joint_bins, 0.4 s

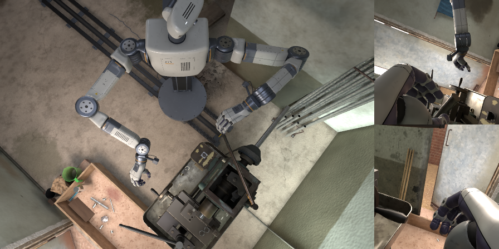R joints 91 39 -112 96 -157 64 -46, 707 -202 183, 51 20 -84, 72 -64 29, 27, tips 13 11 124, 21 53 115, 5 53 109, -12 55 110, -22 50 103. L joints 97 82 -69 126 116 -48 -39, 453 206 437, 54 -22 -82, -14 93 -34, 25, tips 15 -28 124, 21 -67 125, 4 -69 125, -12 -70 122, -27 -72 109. Torso joints 727. Camera 616 36 1408, -18 0 -98, 2 100 0

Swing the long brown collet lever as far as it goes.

134 143 131 147 130 128 128 179 129 127 128 128 139 130 128 144 133 128 139 131 127 140 127 121 125 124 128 121 136 126 79 128 128 128 128 128 128 128 128 128 128 128 128 128 128 128 128
